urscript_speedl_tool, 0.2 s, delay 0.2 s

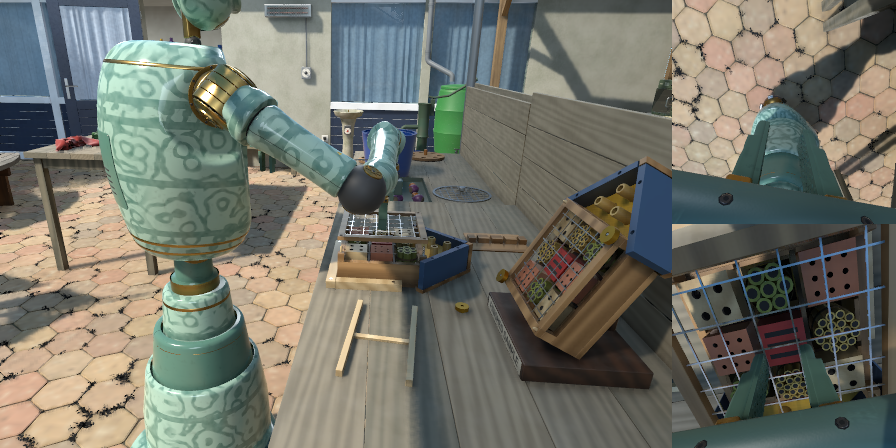R 123 386 1085, 0 100 -1, 10 1 100, 32. L -235 352 1537, 0 100 -1, 88 0 -47, 29. Base. Camera 514, 0 34 94, 100 -1 0

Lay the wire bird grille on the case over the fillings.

speedl(in_tool([0.001, -0.003, 0.011, -0.03, 0.01, 0.00]), a=5) # right
rq_move(205) # right
speedl(in_tool([0.000, 0.000, 0.000, 0.00, 0.00, 0.00]), a=5) # left
rq_move(187) # left
set_base([0.000, 0.000, 0.00])
